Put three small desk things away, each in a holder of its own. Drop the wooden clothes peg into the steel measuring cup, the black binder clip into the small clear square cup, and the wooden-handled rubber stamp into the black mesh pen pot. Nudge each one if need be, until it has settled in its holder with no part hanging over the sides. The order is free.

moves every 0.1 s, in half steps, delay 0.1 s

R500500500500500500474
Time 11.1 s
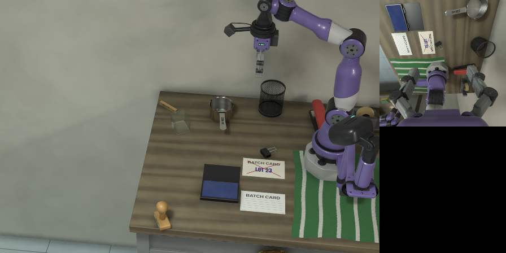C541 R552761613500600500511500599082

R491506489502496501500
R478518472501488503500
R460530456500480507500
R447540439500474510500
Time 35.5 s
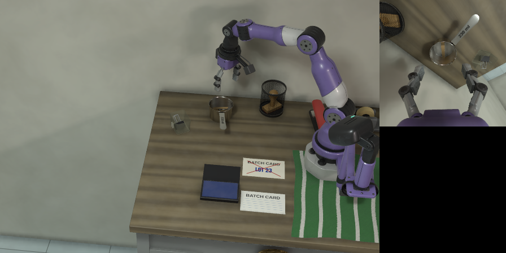C541 R533802647498600505427502432076

hold
hold
hold
hold
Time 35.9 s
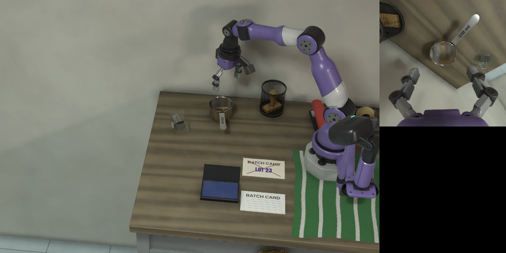C541 R533802647499600504427502432082

hold
hold
hold
hold
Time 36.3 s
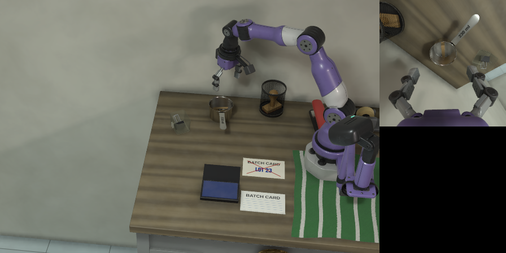C541 R533802647499600504427502432082

done
